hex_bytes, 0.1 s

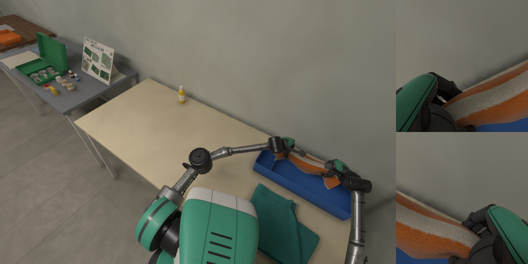R 617 798 484, -10 94 31, 58 -20 79, 29, tips 16 26 125, 21 72 125, 4 70 125, -13 66 122, -27 67 110. L 475 797 588, 33 94 0, -58 21 -79, 29, tips 16 -24 125, 21 -69 126, 4 -67 126, -13 -63 122, -27 -64 109. Base. Camera 1761, 1 74 68, 100 -1 0

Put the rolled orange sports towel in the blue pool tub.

800800800800800800BA4800800800800800800800800800800800800800800800800800800800800800BC580080080080080080080080080080080080080080080084879D802
